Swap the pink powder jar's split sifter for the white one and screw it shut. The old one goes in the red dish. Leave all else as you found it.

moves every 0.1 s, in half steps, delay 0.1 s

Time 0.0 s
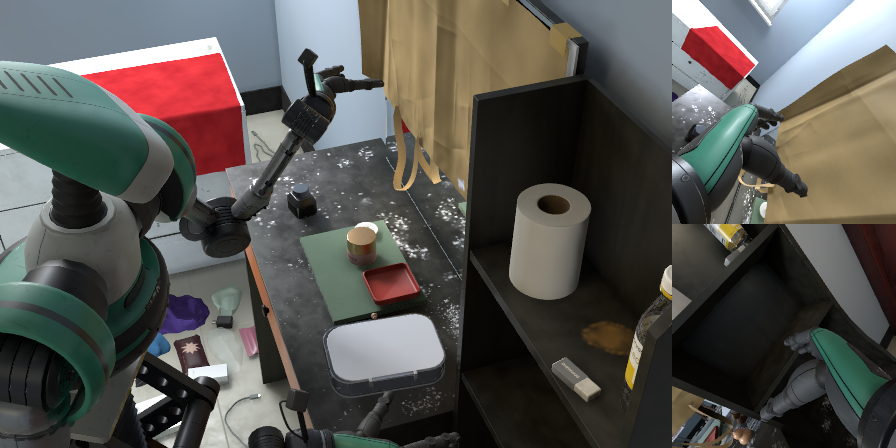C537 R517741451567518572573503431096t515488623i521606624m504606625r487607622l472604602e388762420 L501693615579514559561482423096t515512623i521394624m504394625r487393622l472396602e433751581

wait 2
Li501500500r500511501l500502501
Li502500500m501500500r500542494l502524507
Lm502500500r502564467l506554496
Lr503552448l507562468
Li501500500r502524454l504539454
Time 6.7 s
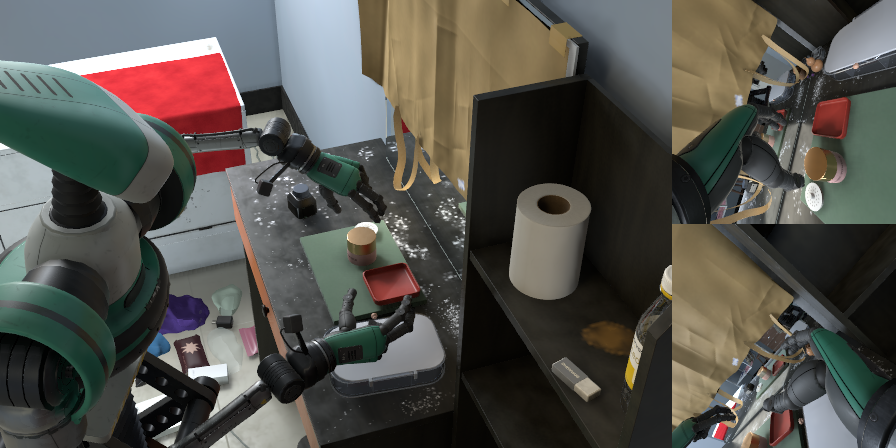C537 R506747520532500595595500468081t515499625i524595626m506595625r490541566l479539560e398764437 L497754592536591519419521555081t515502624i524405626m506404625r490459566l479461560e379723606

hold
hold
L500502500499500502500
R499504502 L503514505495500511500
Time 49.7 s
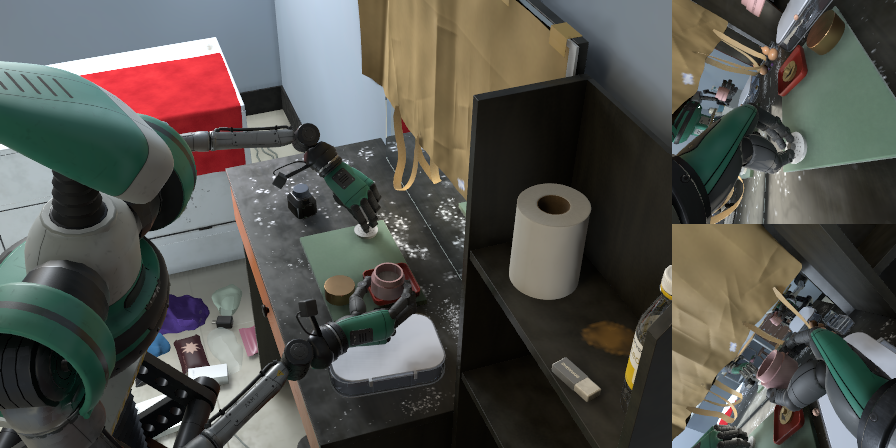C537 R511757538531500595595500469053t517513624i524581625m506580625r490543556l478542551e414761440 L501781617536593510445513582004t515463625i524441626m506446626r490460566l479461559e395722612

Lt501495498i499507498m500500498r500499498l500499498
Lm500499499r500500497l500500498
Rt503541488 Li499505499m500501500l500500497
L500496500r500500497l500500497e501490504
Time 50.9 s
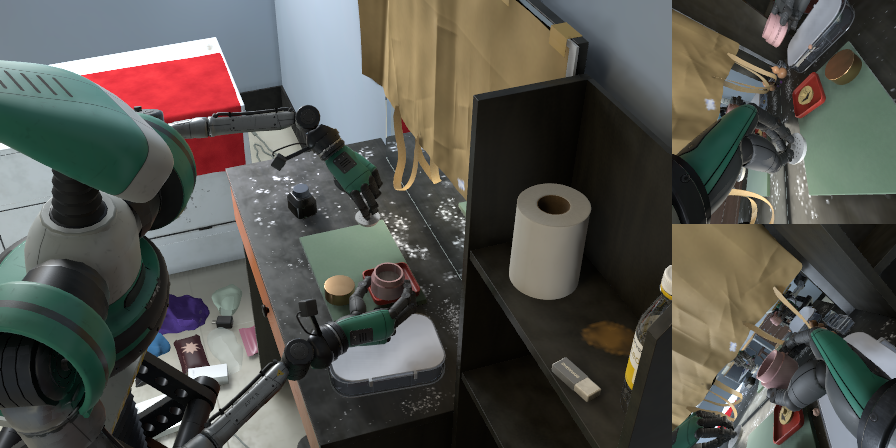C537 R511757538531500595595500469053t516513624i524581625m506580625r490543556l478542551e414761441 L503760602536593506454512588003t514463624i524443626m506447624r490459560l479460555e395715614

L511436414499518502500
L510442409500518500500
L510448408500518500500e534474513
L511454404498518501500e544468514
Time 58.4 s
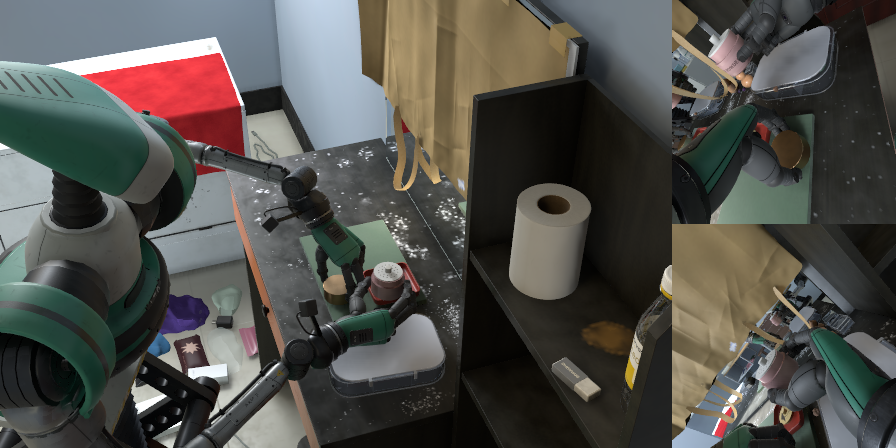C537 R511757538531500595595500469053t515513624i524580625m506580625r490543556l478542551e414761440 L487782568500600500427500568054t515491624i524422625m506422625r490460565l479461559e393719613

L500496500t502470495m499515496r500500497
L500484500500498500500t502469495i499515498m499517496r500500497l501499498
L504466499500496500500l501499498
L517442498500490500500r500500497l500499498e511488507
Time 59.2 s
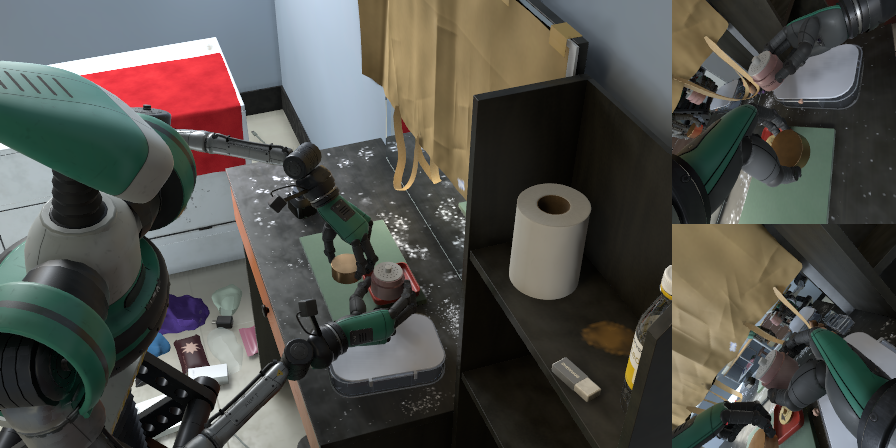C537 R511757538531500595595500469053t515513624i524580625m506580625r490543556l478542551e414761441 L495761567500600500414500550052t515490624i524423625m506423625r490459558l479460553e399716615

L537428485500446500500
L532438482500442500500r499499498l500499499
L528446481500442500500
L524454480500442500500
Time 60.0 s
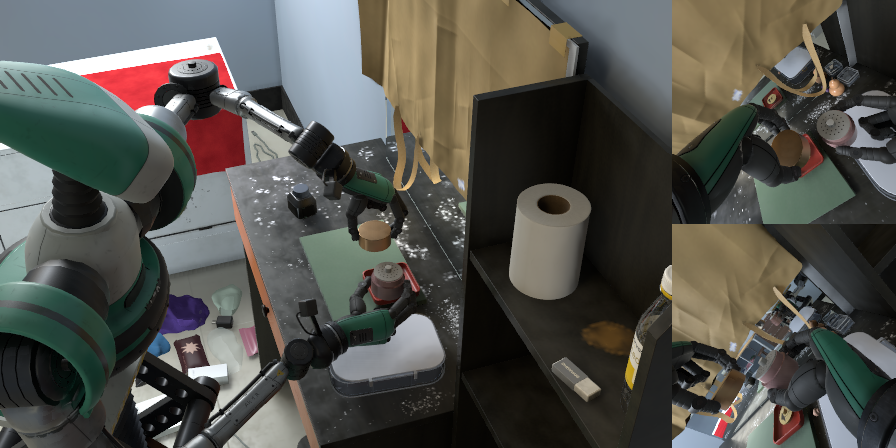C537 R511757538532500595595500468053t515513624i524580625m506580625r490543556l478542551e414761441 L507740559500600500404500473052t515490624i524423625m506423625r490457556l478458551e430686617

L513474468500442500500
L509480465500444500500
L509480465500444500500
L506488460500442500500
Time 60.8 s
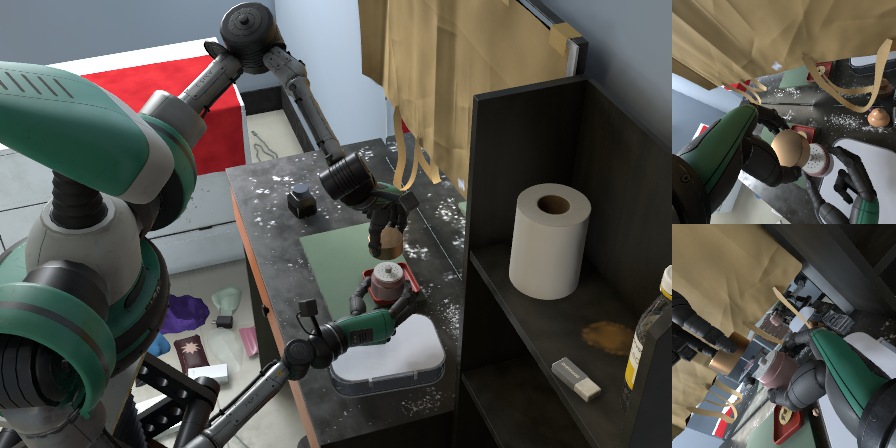C537 R511757538532500595595500468053t515513624i524580625m506580625r490543556l478542551e414761440 L510735544500600501458500409052t515490624i524423625m506423625r490457556l478458551e460658588

L499524489500472500500
L499514498500486500500
hold
hold
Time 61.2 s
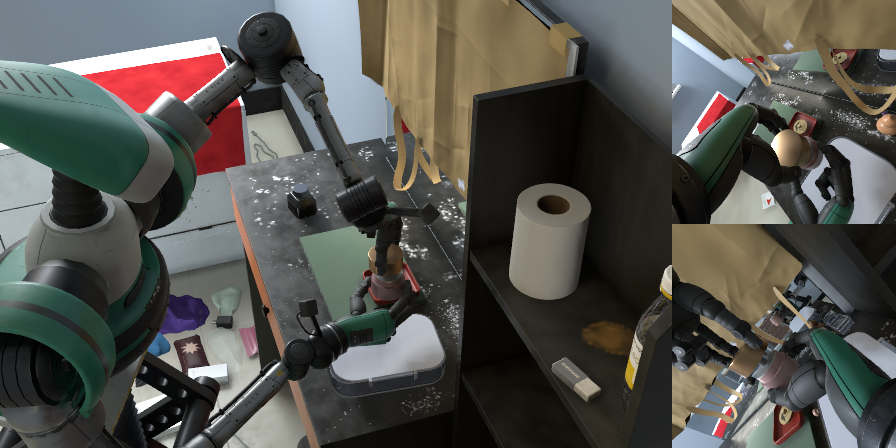C537 R511757538531500595595500469053t515513624i524580625m506580625r490543556l478542551e414761441 L510739542499600500476500403052t515490624i524423625m506423625r490457556l478458551e464660585

hold
L502510501
Rt503541488 L506520500
L504522499
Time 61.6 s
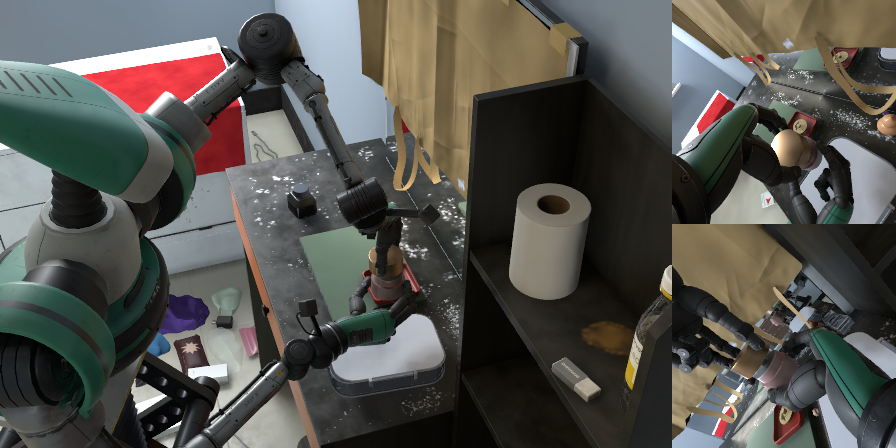C537 R511757538531500595595500469053t515513624i524580625m506580625r490543556l478542551e414761441 L510741542500600500475500403052t515490624i524423625m506423625r490457556l478458551e465661584

L502520501
L499516502
L498512499
L498510499
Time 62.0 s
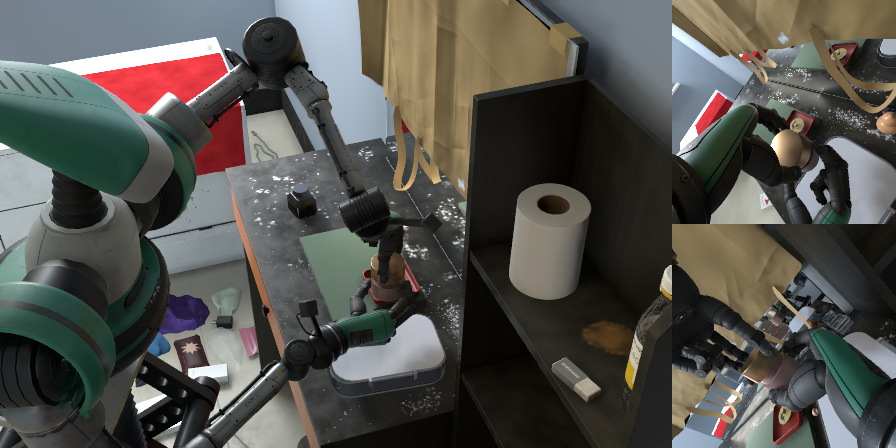C537 R511757537532500595595500468053t512513624i524580625m506581625r490543556l478542551e414761441 L511745542500600501475500403052t515490624i524422625m506423625r490457556l478458551e466662584

L498510499498504499500
L500508500498522499500
Rt509541488 L500504500500544500500
L498502499500570500500
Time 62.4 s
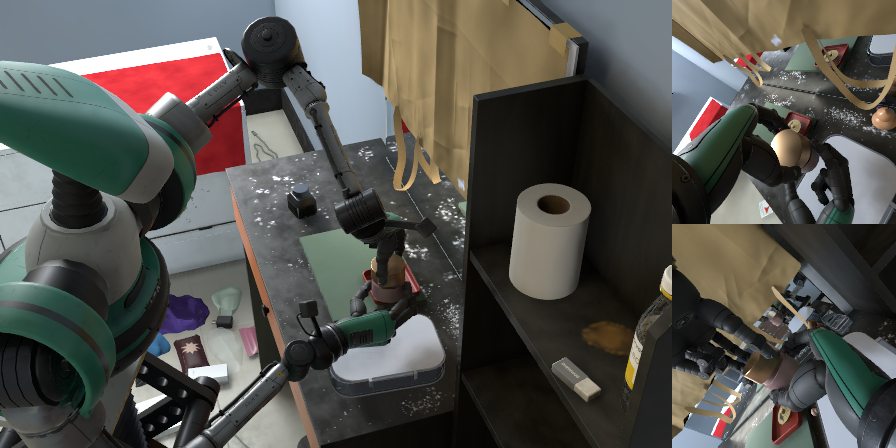C537 R511757537532500595595500468053t511513624i524580625m506581625r490543556l478542551e414761440 L511745542500600501460501408052t515490624i524422625m506423625r490457556l478458551e464662586

L499504498499590502500
L499504498499598502500e440526577
L499504498499598502500
L497506497498600501500
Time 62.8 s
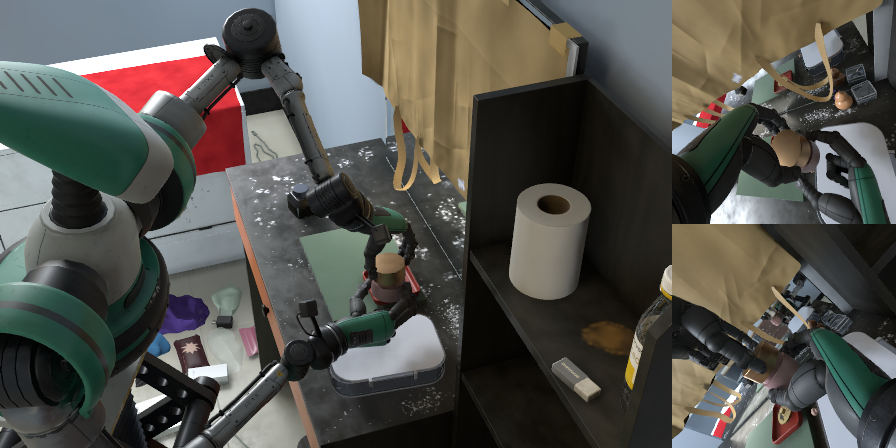C537 R511757537532500595595501468053t515513624i523581625m505581625r490543556l478542551e414761440 L511745542500600501411500455052t515490624i524422625m505423625r490457556l478458551e452666601

L497506497498600501500
L495506497499598502500
L495506497499596502500
L497508497499588502500e461526523
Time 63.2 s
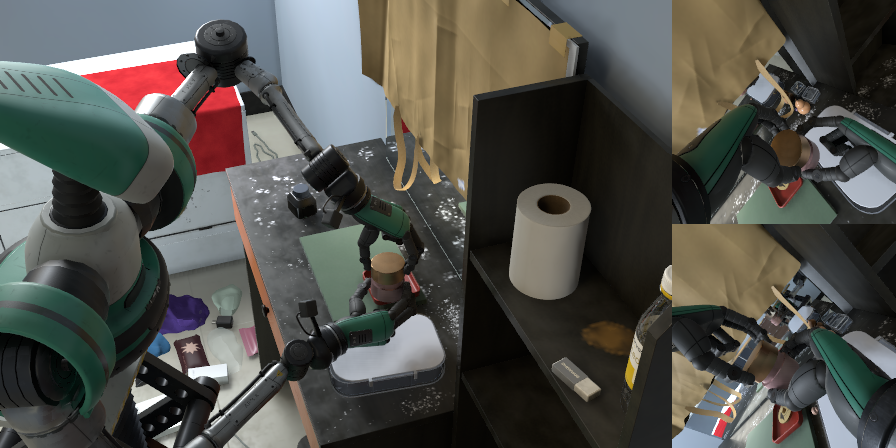C537 R510757538532500595595501468053t515513624i523581625m505580625r490543556l478542551e414761440 L511745541500600501403500526052t515490624i524422625m505423625r490457556l478458551e436678614

L497508497499580502500e481500507
L496506499499576502500
L496508499499576502500
L498504499499576502500t501469494i498515497m501516495
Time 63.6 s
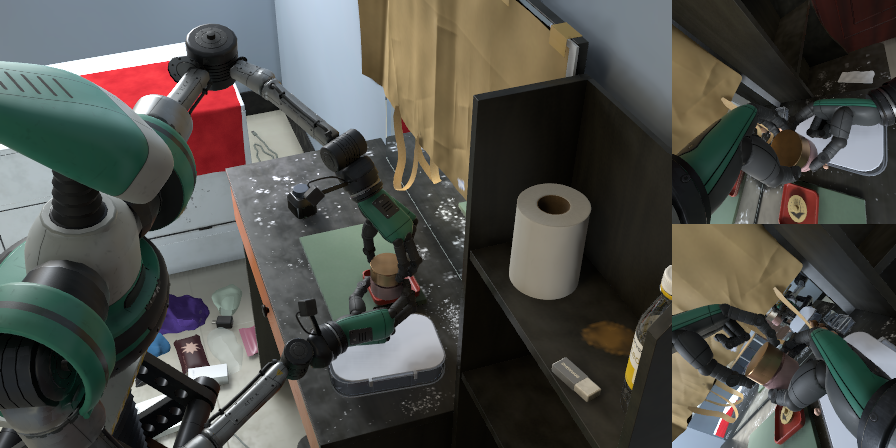C537 R511756538531499595595500469053t514513624i524580625m506581625r490543556l478542551e414761440 L511746541500600501433499575052t515490624i524422625m505423625r490457556l478458551e435678614

L496502499499582502500
L496502499499588502500
L497500497498592501500
L497500497498596501500
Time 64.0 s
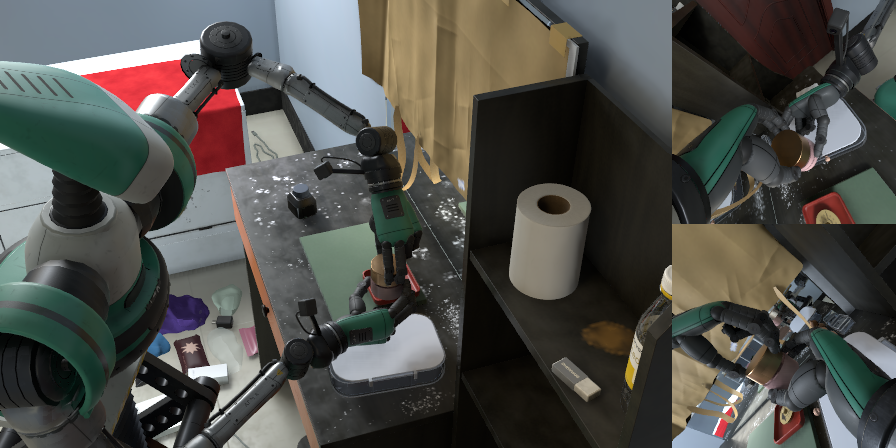C537 R511757538532500595595500468053t514513624i524580625m506580625r490543556l478542551e414761441 L510746541500600501500499600052t515490624i524423625m507423625r490457556l478458551e444675609

L497500497498588501500
L499500498499570502500
L498500499500546500500
L498500499500522500500
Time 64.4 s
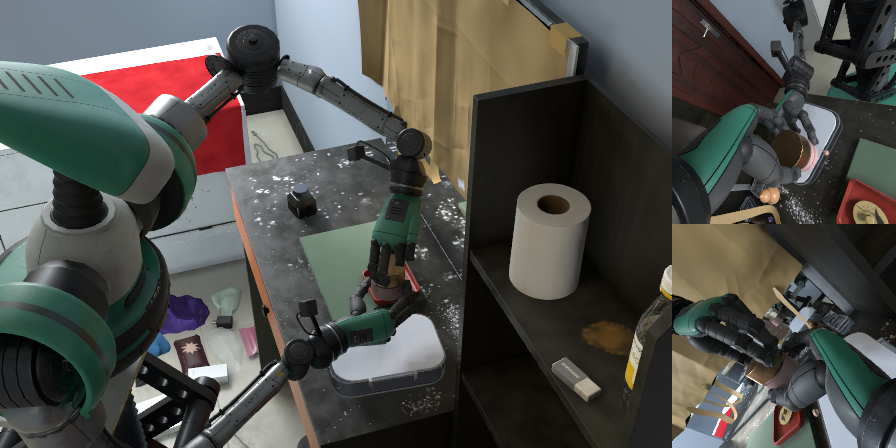C537 R511757537532500595595500468053t515513624i524580625m506580625r490543556l478542551e414761440 L510746541500600500542500591052t514490624i524423625m507423625r490457556l478458551e455673601

hold
hold
Rt507541488 L498500499500502500500t501476497i498511499m500512497
L498500499500504500500t500492500i499504500m500504499
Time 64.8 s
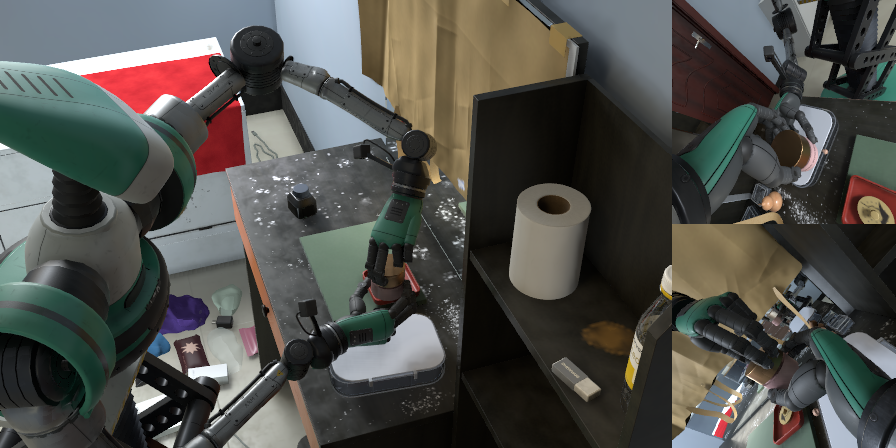C537 R511757538532500595595500468053t515513624i524580625m506580625r490543556l478542551e414761440 L510746541500600500545500589052t514490624i524423625m507423625r490457556l478458551e456673600

Lt500501500i500499500m500499500
Lt500501500i500499500
Lt500501500i500498500m500498500
L500500500500498500500t500501500i500497500m500497500
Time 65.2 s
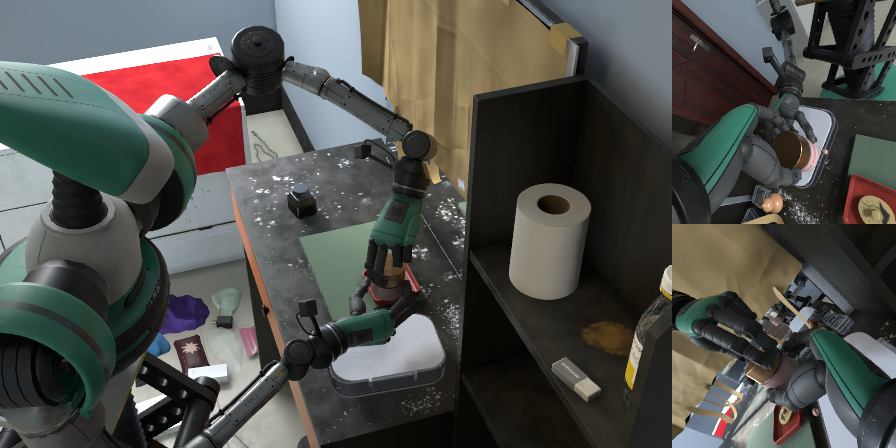C537 R511757538531500595595500469053t517512624i524581625m506580625r490543556l478542551e414761441 L510746541500600500546500589057t514494624i523422625m507421625r490457556l478458551e456673600

Rt503542488m500483496 L500500500500478500500t501503500i500493500m500492500r500501501l500501501
L500498500500454500500t501505500i500491500m500490500r500501502l501502505
L498498501501430498500t501504500m500493500r500502506l500502503
L498498501501412498500t501500500i500496500r500501504l501502505
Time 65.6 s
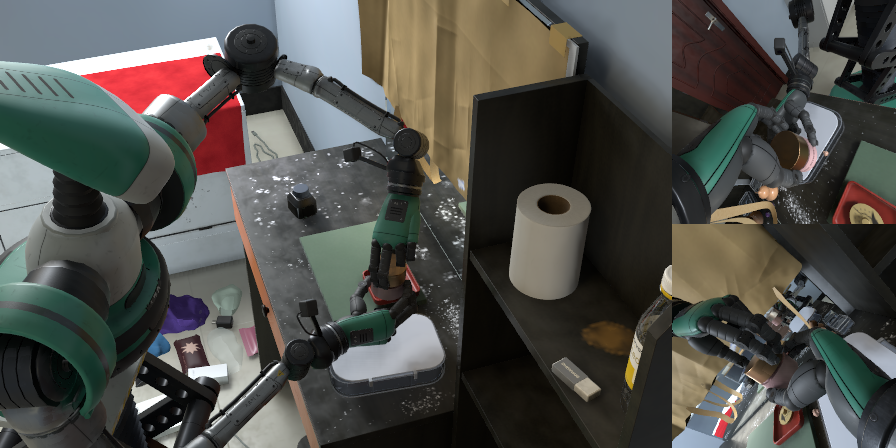C537 R511757538531500595595500469053t517513624i524581625m506580625r490543556l478542551e414761440 L510746541500600501516499599070t515498624i523413625m507412625r490458558l478460554e450674606

L498498501501406498500t500498500r500501506l500500503
L500498500500408500500r500501505
L501498498498416499500t500498500l500500502
L501498498498424499500r500500502
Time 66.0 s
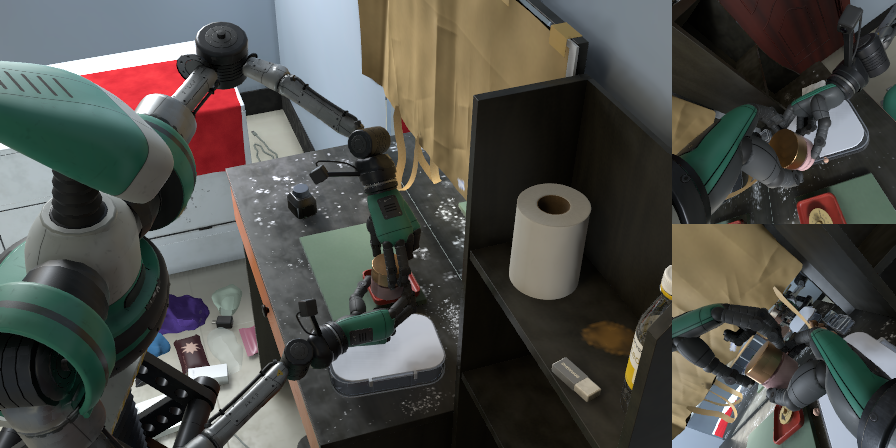C537 R511757538531500595595500469053t517513624i524581625m506580625r490543556l478542551e414761440 L510746541500600501450499587069t515496624i523412625m507412625r490460565l478460557e437677613

L500500500500426500500r500500501
L500500500501426498500r500500501l501500501
Rt502541488 L500500500501426498500e502502499
L500500500502422501500e515514500
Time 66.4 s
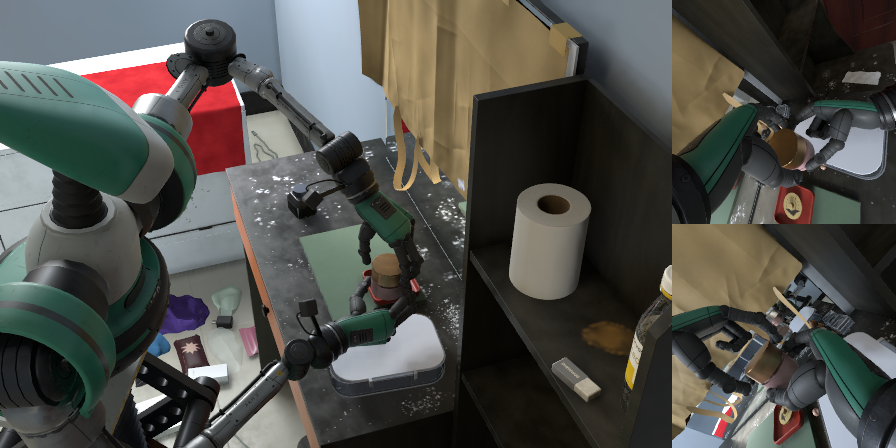C537 R511757538531500595595500469053t516513624i524581625m506580625r490543556l478542551e414761441 L510746541500600500409500542068t515495624i523412625m507412625r490460566l479460559e434676614

L501500502500414500500l500501501e535496485
L502500501501408498500
L502498499501404498500
L501498498500402500500
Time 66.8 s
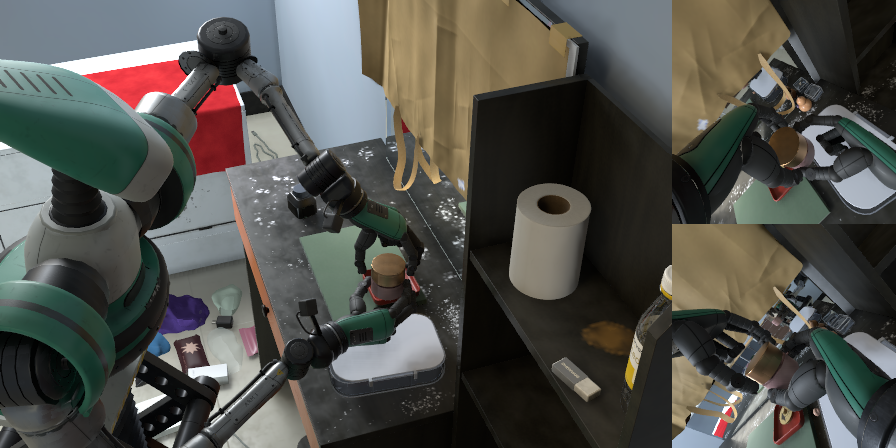C537 R511757538531500595595500469053t515513624i524581625m506580625r490543556l478542551e414761441 L510746541500600500401500483068t515495624i523412625m507412625r490460566l479461560e445670607

L500498500500400500500
L500500500502400501500e576466417
L500500500502400501500
L501500498501408502500
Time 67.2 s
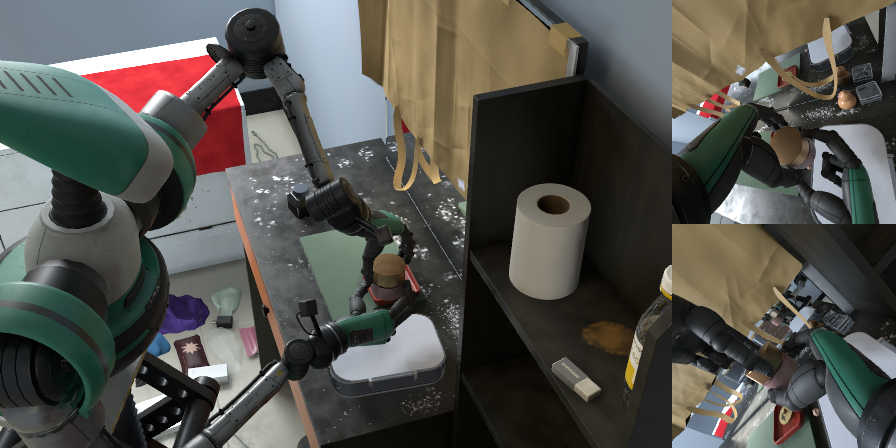C537 R511757538532500595595500468053t515513624i524581625m506580625r490543556l478542551e414761440 L510746541501600500439500421068t515495624i523412625m507412625r490460566l478461560e460662591

L499498498501426502500
L498500499500448500500
L498500499500474500500
hold
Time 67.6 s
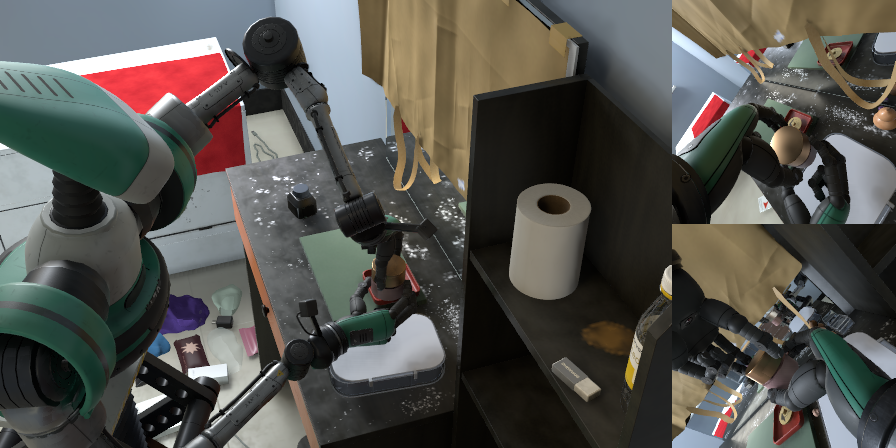C537 R511757538531500595595500469053t515513624i524581625m506580625r490543556l478542551e414761440 L510746541500600500476500403068t515495624i523412625m507412625r490460566l478461560e466662582

hold
L501498502t500498500i500501500m500502500
L505498503t500495500i500505500m500505500
Lt500495500
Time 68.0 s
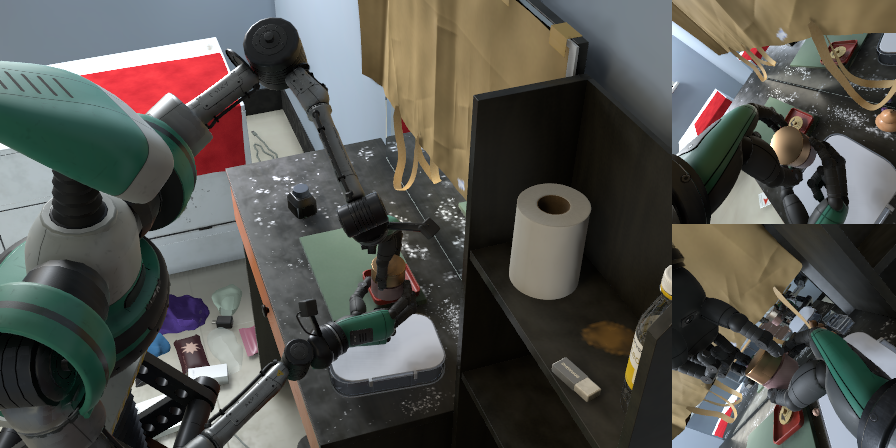C537 R511757538531500595595500469053t515513624i524581625m506580625r490543556l478542551e414761440 L510746541500600500476500403065t515494624i523413625m507413625r490460566l478461560e466662582

Lt500495500i500505500m500505500
L500498500t500495500i500505500m500505500
Li500505500m500505500
Lt500501500i500501500m499500500
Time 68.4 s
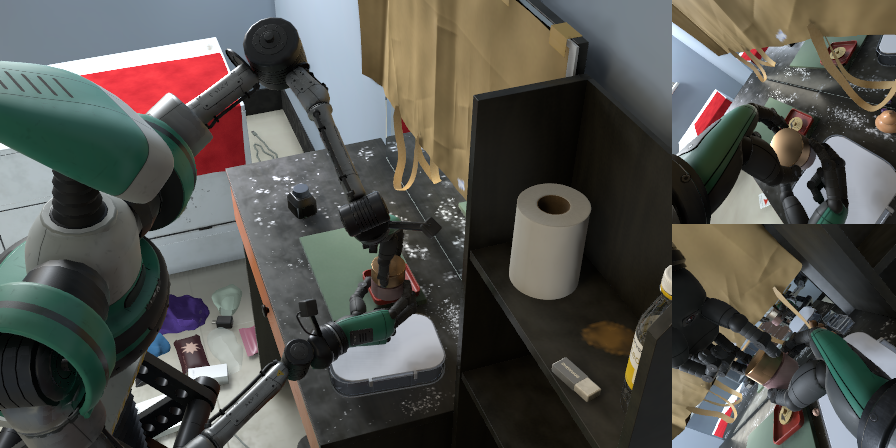C537 R511757538531500595595500469053t515513624i524581625m506580625r490543556l478542551e414761440 L511746542500600500475500403056t515489624i524418626m507418625r490460566l478461560e466662583

Lt500490499i500504499m500504499r500500499l500500499
Lt501478497i499509499m500509498r500500497l501500497
L500500500500504500500t502470494i499514498m500514496
L500500500500522500500m500514497r500500497l501499497
L500498500500546500500t502471494i499516498m500516496r500500497l501499497
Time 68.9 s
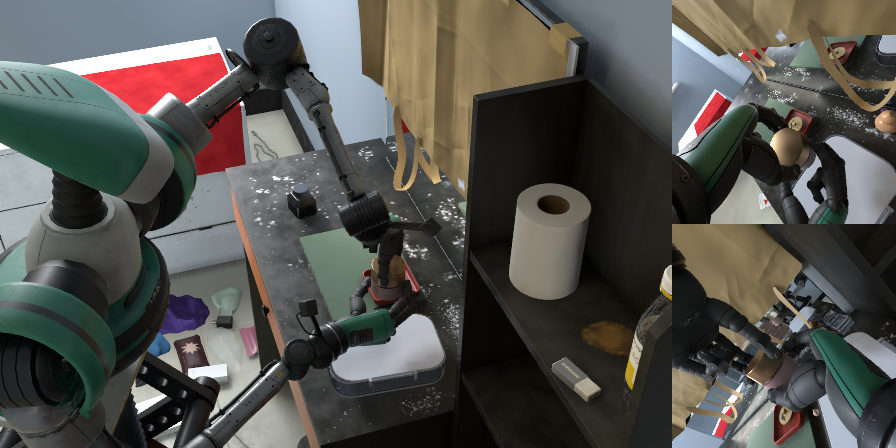C537 R511757538532500595595500468053t515513624i524581625m506580625r490543556l478542551e414761441 L511746542500600500472500404052t515487624i524419625m506419625r490460564l479461557e465661584

L499498502500570500500r500500497e466506551
L498500501500588500500r500500497l500500498
L498500501500596500500t502470494m500515497r500500497l500500498
L500498500500598500500
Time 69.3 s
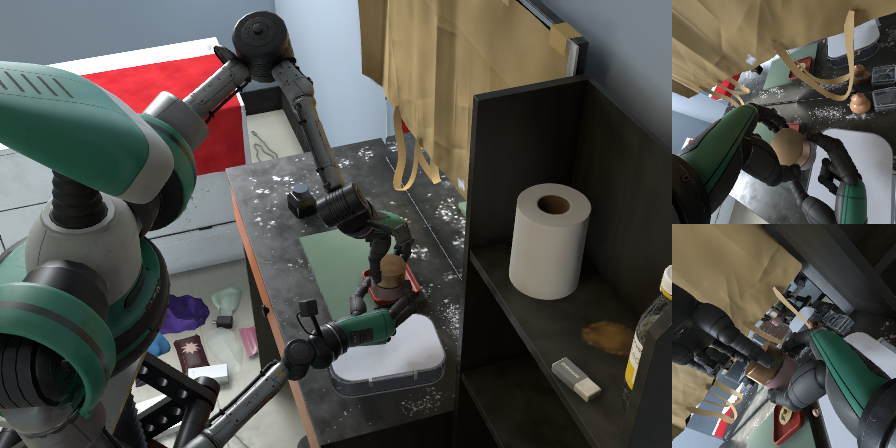C537 R511757538531500595595500469053t515513624i524581625m506581625r490543556l478542551e414761441 L511746542499600500425500433052t516487624i524420625m506420625r490460560l479460554e455664597

L500498500500598500500r500499497l500499498
L500500500500596500500
L500500500500594500500
L500500500498594499500
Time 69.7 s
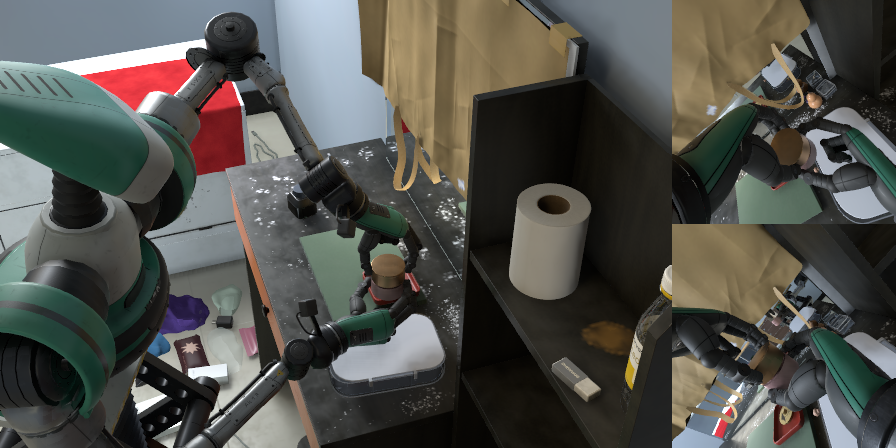C537 R511757538532500595595500468053t514513624i524580625m506581626r490543556l478542551e414761441 L510746542499600501400499509052t516487624i524420625m506420625r490459557l479459552e440674611

L500498500498588499500r499499499l500499499
L500498500498582499500
L500500500500580500500
L500500500500578500500r500498499
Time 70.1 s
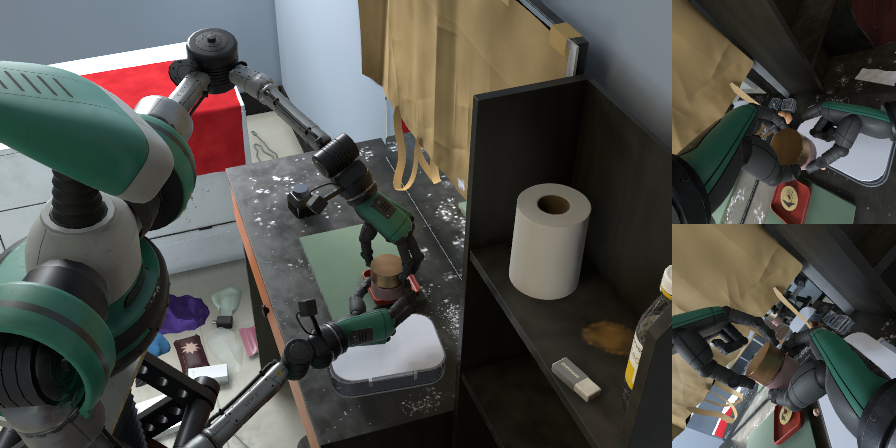C537 R511757538532500595595500468053t514513624i524580625m506581626r490543556l478542551e414761441 L510746542499600500420499560052t516487624i524420625m506420625r490458556l478458551e434680615

L500500500500580500500
L500500500500584500500
L499498498498588499500
Rt506541488 L499498498498592499500
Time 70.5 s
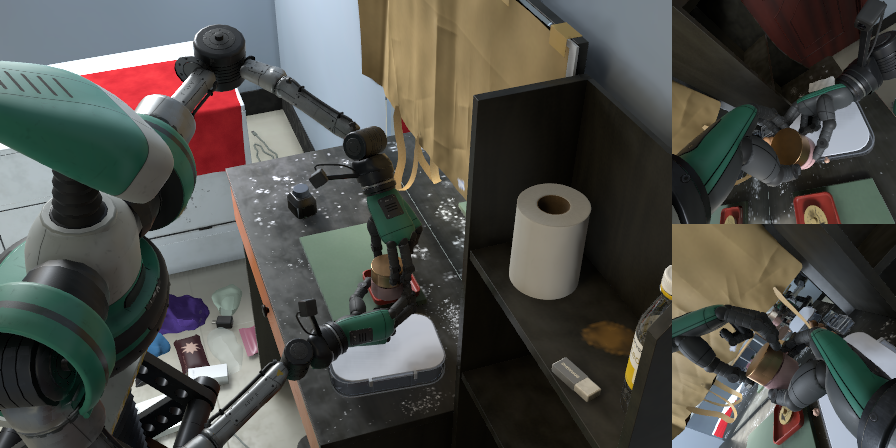C537 R511757538532500595595500468053t514513624i524580625m506581626r490543556l478542551e414761441 L511746542500600501469499595052t516487624i524420625m506420625r490457556l478458551e442676611

L499498498498596499500
L499498498499586502500
L499500498499566502500
L499500498500540500500
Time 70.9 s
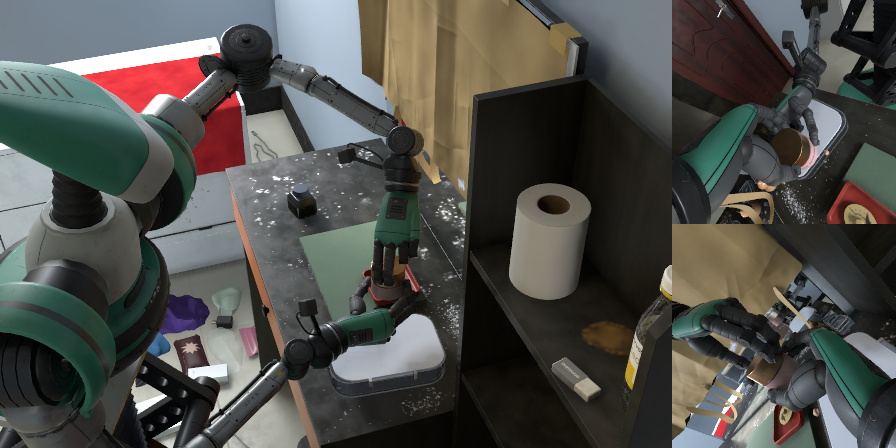C537 R511757538532500595595500468053t515513624i524580625m506581625r490543556l478542551e414761440 L511746542500600501533500594052t516487624i524420625m506420625r490457556l478458551e455674602

L498498499500516500500
hold
hold
L500500500500502500500t501473495i498513499m500513497
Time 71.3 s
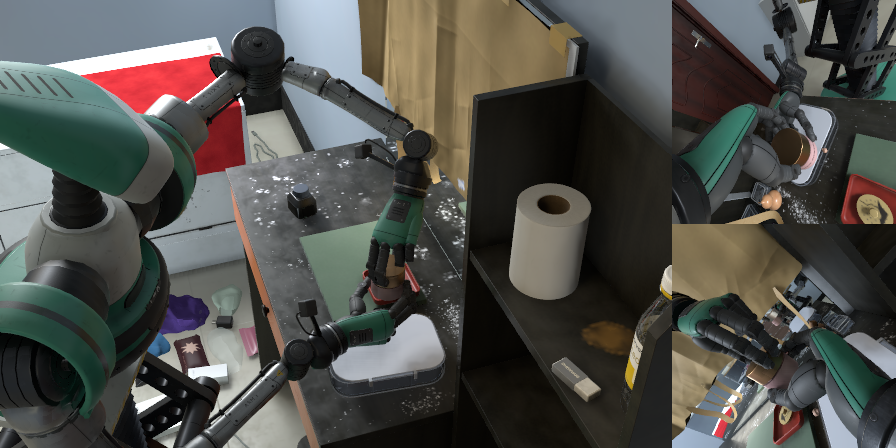C537 R511757538532500595595500468053t515513624i524580625m506580625r490543556l478542551e414761440 L511746542500600501544500590052t516487624i524420625m506420625r490457556l478458551e456674600

L500500500500506500500t500487499i499506500m500506499
Lt500501500i501500500m500499500
Lt500501500i500499500
L498498499t500501500i500498500m500498500
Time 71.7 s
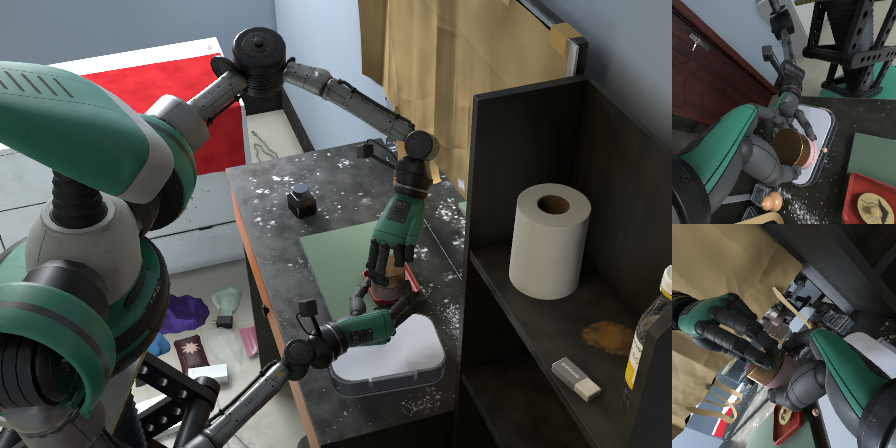C537 R511757538532500595595500468053t515513624i524581625m506581626r490543556l478542551e414761441 L511746542499600501546500589055t516490625i525419626m506419626r490457556l478458551e457674600

L498498499500496500500t500501500i500498500m500498500
L500500500500478500500t500503500i500496500m500496500
L500500500501454498500t500508500i500493500m500493500r500502504l500501504
L499500502501428498500t500506500l500501503
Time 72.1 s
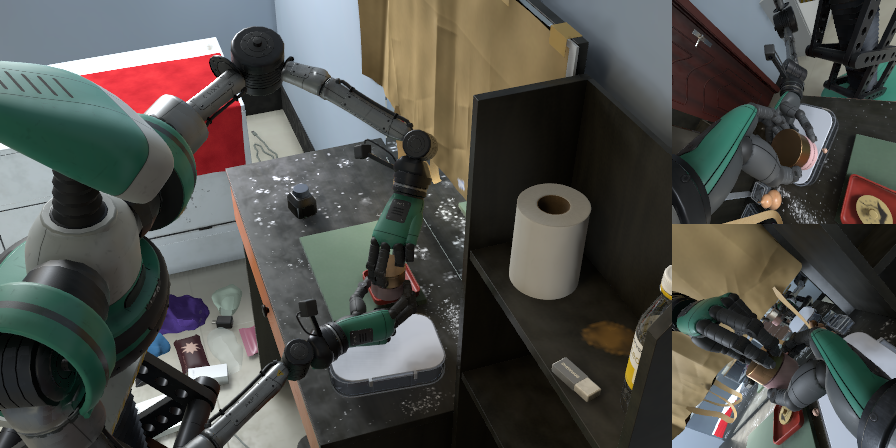C537 R511757537531500595595500469053t516513624i524581625m506580626r490543556l478542551e414761440 L511746542499600501536500593060t515492625i524416626m506416626r490457556l478458551e453674603

L498498501500412500500t500503500r500502507l501502506
L498498501500408500500r500500504l500500503
L498498499501410498500t500499500r500500504l500500503
L500498500499416498500r500500502l500500502
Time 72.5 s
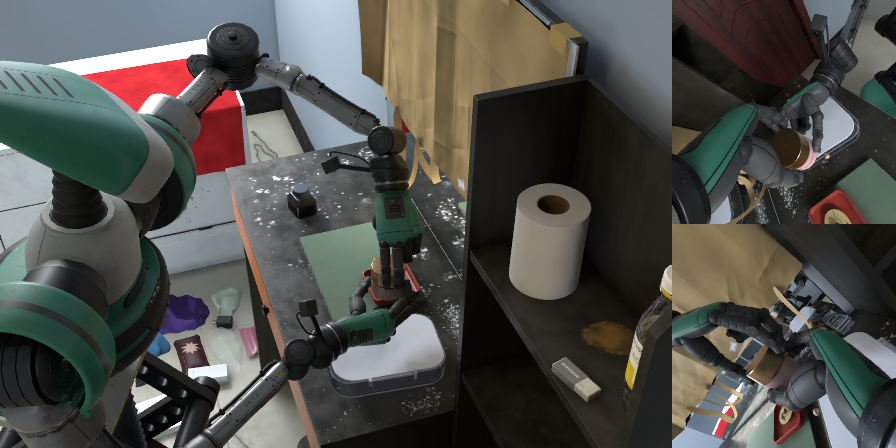C537 R511757538531500595595500469053t516513624i524581625m506580626r490543556l478542551e414761440 L511746542500600501464499593070t515496625i524411626m506411626r490459563l478460557e439677612

L500498500498422499500r500500502
L500500500500426500500r500500502
L500500500500426500500l501500501
L501498498501426498500r500501501e499506502
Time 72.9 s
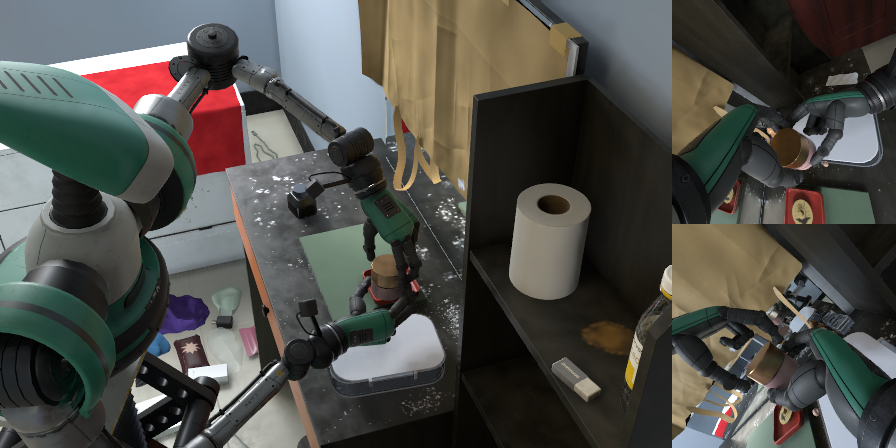C537 R511757538531500595595500469053t516513624i524581625m506580626r490543556l478542551e414761440 L510746542499600500424499565069t515496625i524411626m506411626r490459565l478460558e434677614

L500500500502422499500r500501501e515512498
L501500502500414500500l500501501e536486481
L502498501500408500500
L501500498501404498500e573438445
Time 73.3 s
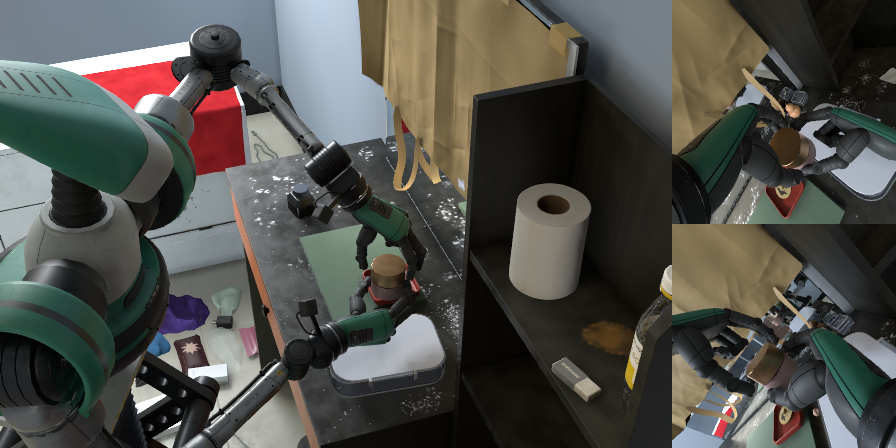C537 R511757538531500595595500469053t516513624i524581625m506580626r490543556l478542551e414761441 L510746542499600500400499510069t515496625i524411626m506411626r490460566l479461559e440673611

L501500498501402498500
L500500500502400501500
L502498501502400501500
L501500498502400501500
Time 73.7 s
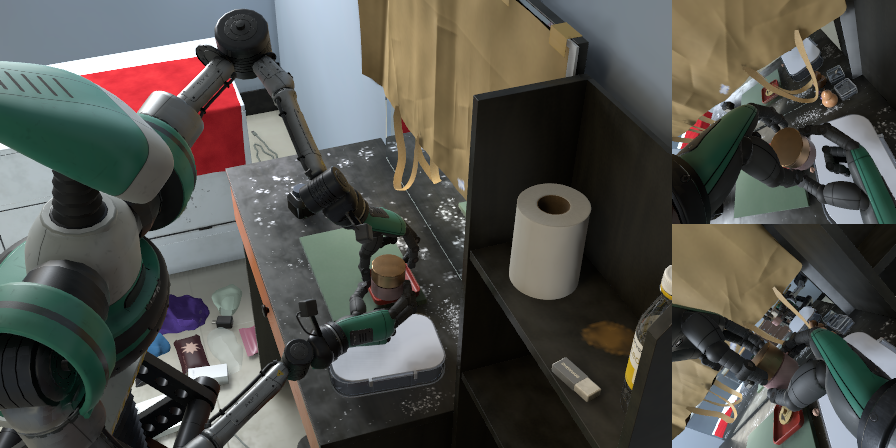C537 R511757538531500595595500469053t516513624i524581625m506580626r490543556l478542551e414761440 L511746542500600500420500440069t515496625i524411626m506411626r490460566l479461560e457663595

L499500498500408500500
L499500498499426502500
L500498500499448502500
L500498500502474501500
